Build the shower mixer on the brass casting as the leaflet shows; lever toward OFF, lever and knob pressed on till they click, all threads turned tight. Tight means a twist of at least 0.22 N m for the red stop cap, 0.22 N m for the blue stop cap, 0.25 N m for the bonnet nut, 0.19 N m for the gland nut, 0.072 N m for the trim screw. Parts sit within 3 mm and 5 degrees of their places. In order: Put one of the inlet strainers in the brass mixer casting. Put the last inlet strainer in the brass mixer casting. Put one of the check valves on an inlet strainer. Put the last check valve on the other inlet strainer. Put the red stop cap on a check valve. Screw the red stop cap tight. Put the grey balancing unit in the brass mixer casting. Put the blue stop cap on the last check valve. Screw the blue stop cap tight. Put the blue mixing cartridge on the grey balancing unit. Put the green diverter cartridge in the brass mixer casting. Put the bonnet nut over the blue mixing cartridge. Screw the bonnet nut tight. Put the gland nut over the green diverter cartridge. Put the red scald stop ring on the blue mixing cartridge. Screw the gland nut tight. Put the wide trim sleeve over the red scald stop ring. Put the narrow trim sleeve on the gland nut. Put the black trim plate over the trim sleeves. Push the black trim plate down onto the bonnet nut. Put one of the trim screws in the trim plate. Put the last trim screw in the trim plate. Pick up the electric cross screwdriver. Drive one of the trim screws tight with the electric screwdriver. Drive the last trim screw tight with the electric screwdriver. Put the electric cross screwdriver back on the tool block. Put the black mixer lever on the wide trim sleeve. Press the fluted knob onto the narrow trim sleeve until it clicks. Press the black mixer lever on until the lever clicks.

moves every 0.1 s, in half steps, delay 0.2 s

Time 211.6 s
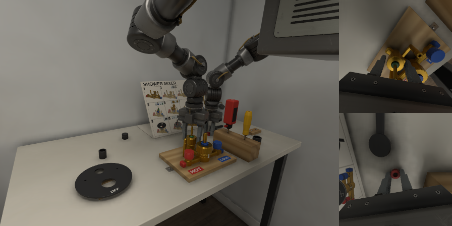C517 R558599477500600500576500434025e601487468 L527584422501600499590499455052e484486391

L500500500500382500500e500508496
L500500500499382502500e501496503
L500500500499380502500e502500501
L502498501500380500500e500500500
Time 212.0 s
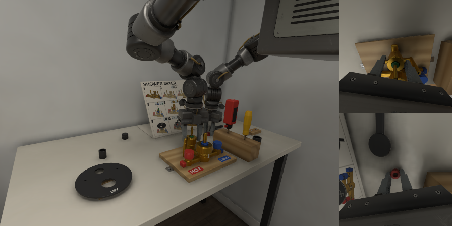C517 R558599477500600500575500434025e601487468 L527584422501600500594499535052e483491388

L500498500500380500500e499502497
L500500500500382500500e499496502
L501500498500382500500
L500500500500382500500e501498503
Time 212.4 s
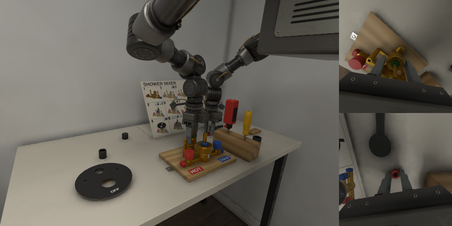C517 R558599477500600500575500434025e601487467 L527584423501600500539500592052e483491388

L500500500500380500500e501496503
L499498502500380500500e502492505
L501500498500380500500e501498503
L501498498500382500500e502500501
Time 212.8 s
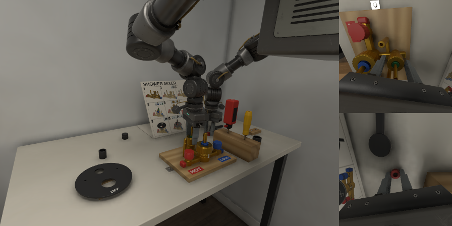C517 R558599477500600500576500434025e601487468 L527584422500600501470500595052e483490388

L501500498500382500486e501506498
L500500500500380500500e502500501
L498500499500390500500e500500500
L500500500500428500500
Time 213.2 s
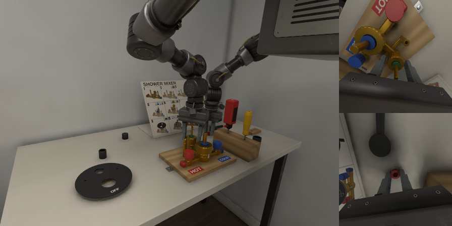C517 R558599477500600500575500434025e601487468 L527584422500600501405499533048e483491388

L500500500500470500500
L500500500500494500494
hold
hold
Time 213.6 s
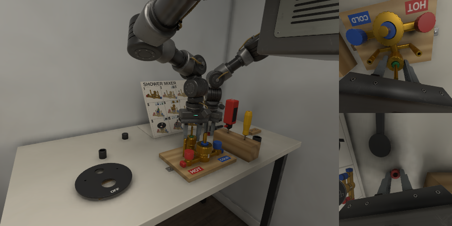C517 R558599477500600500575500434025e601487468 L527584422499600500402499481042e483491388

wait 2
L500500500500546500500
L500500500499590497500e498476510
L500500500499616497500
L500500500498618499500
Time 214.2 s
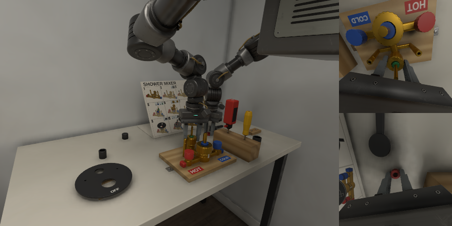C517 R558599477500600500576500434025e601487468 L527584422499600500400499490042e483490388

L500500500498620499500e506466518
L500500500498620499500
L500500500498620499500
L500500500498620499500e512464518
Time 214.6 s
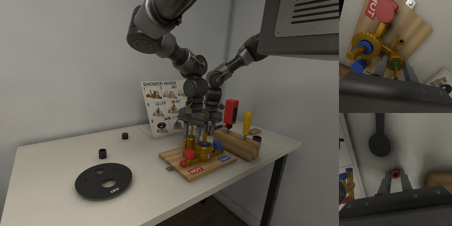C517 R558599477500600500576500434025e601487468 L527584422500600500418500557042e484484391

L500500500498620499500
L500500500499620502500e514474514
L500500500499620502500
L500500500499618502500e505496504
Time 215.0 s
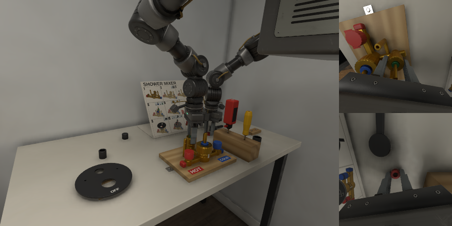C517 R558599477500600500575500434025e601487467 L527584422500600500495500600042e486478395

L500500500499620502500e505496504
L500500500499620502500e502502501
L500500500499620502500e501504498
L500500500499620502500e499502497
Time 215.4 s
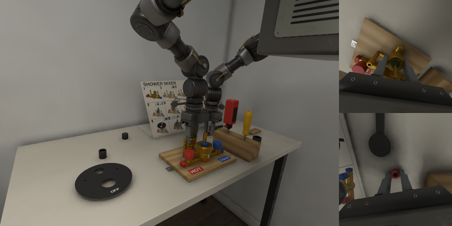C517 R558599477500600500576500434025e601487468 L527584422500600500562500578042e487476396

L500500500499618502500e502498501
L500500500501620503500e505496504
L498500499502620501500e498500499
L498500499502618501500e500500500
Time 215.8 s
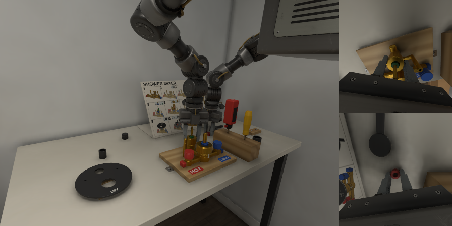C517 R558599477500600500576500434025e601487467 L527584422500600500600500498042e487476396

L498500499502620501500e500502500
L500500500502618501500e500500500
L500500500502620501500e500500500
L500500500502618501500e500496500
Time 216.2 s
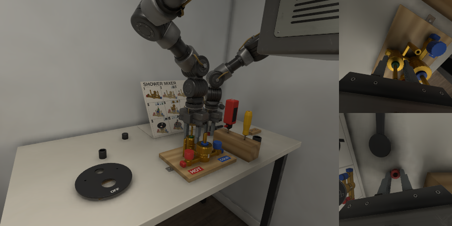C517 R558599477500600500575500434025e601487467 L527584422500600500567500426042e487476396

L500500500502620501500e498498499
L500500500502618501500
L500500500498460499500e500500500
hold
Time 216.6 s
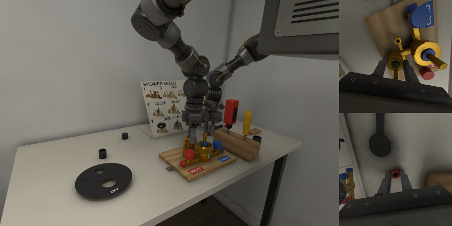C517 R558599477500600500575500434025e601487467 L527584422500600500493500400043e487476396

hold
hold
hold
L500500500500518500500
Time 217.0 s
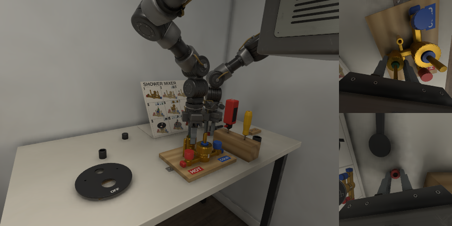C517 R558599477500600500576500434025e601487468 L527584422500600500511500401042e487476396

L500500500500534500500e500500500
L500500500500544500500e497506497
L500500500500542500500
L500500500500528500500
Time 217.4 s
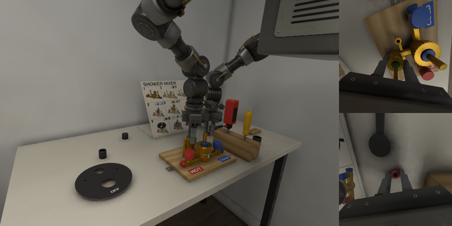C517 R558599477500600500576500434025e601487467 L527584422500600500500500400042e488475396

hold
hold
L500500500500502500510
hold
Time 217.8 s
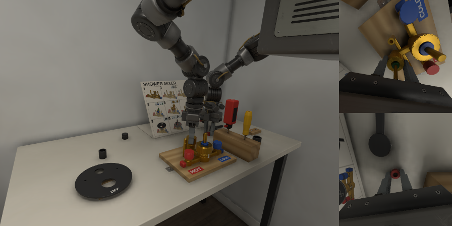C517 R558599477500600500576500434025e601487467 L527584422500600500482500402042e488476396

hold
hold
R500496500 L501496498
R500478500 L501478498
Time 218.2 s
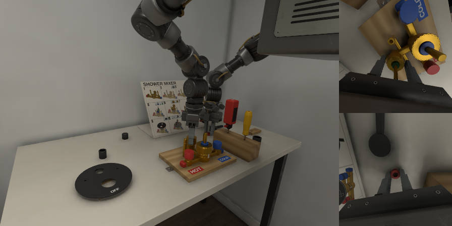C517 R558599477500600500576500434025e601487467 L527584422500600500481500402052e488476396

R499452497 L494456498500498500500
R497422492 L468438498500490500500
R495400481 L436436493500478500497
R490392466 L406456487500468500500
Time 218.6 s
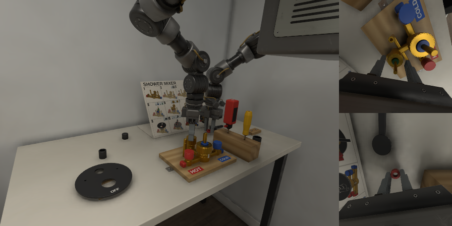C517 R558593477500600500575500434025e603484469 L526579422500600500482500402052e486473396

R484392450e506426518 L386482483500462500500
R477408430e489438506 L380506482500460500500
R473420415e477448497 L376514485500458500500
R470442401e458468487 L381516485500458500500
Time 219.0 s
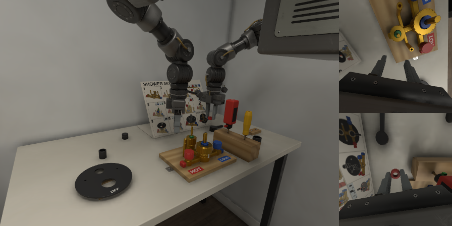C517 R556572469500600500575500434025e606470474 L507572420500600500504500400049e473465389

R469454392 L379516484500458500497
R468472385 L381516483500460500500
R465480386 L381514485500460500500
R466490384 L381516483500458500500
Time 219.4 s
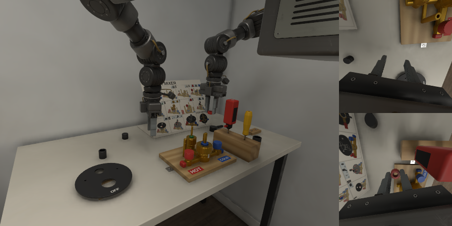C517 R550561450500600500575500434025e599462473 L483575417500600500532500405049e460467377

R466492384 L380516482500458500500
R466494384 L382516486500460500500
R467498387e424510438 L384518486501460503500
R471508399e429512436 L397526487501464503500
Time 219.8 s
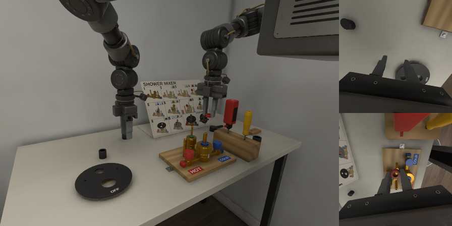C517 R543559427500600500575500434025e586463465 L459578413501600500558499418046e453469367

R476522416 L414532488499470502500
R487532449 L449538492500482500500
R494530482 L482530501
R502520501 L499520502
